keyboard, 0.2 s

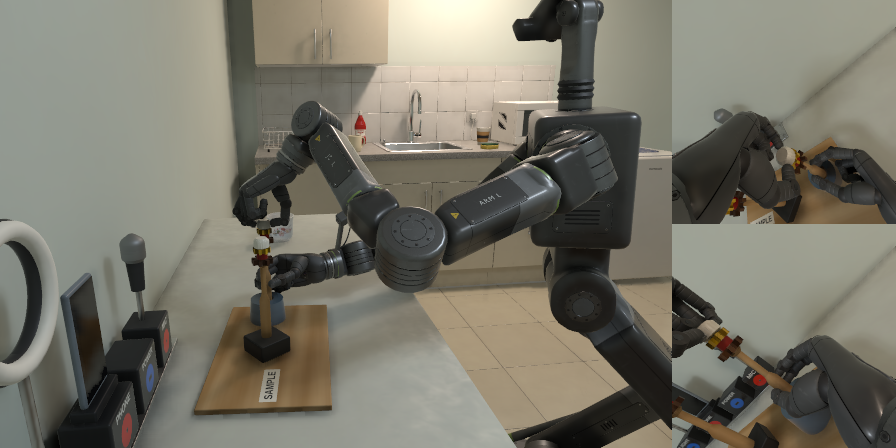R -140 365 877, -47 9 -88, -88 0 47, 12, tips 16 32 124, 24 59 125, 5 59 126, -10 43 56, -22 42 51. L -141 256 870, -1 100 0, 100 1 4, 13, tips 19 -27 106, 17 -66 107, 6 -45 70, -10 -41 62, -22 -41 56. Base. Camera 453, 0 27 96, 100 1 0

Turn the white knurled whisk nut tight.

R> x12 L> x13 thumb -1 -5 -1 index 0 5 -1
